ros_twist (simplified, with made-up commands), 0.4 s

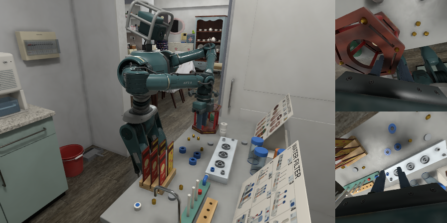R 430 -260 1042, 0 0 -100, 32 95 0, 33. L 343 101 991, -17 12 -98, -56 -83 0, 39. Base. Camera 592 -1092 1436, -35 86 -37, 93 38 1

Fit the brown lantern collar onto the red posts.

right_twist: {linear: {x: 0.000, y: 0.000, z: 0.000}, angular: {x: 0.00, y: 0.00, z: 0.00}}
right_gripper: {position: 0.033}
left_twist: {linear: {x: 0.000, y: 0.000, z: -0.006}, angular: {x: 0.00, y: 0.00, z: 0.00}}
left_gripper: {position: 0.060}
cmd_vel: {linear: {x: 0.000, y: 0.000}, angular: {z: 0.000}}
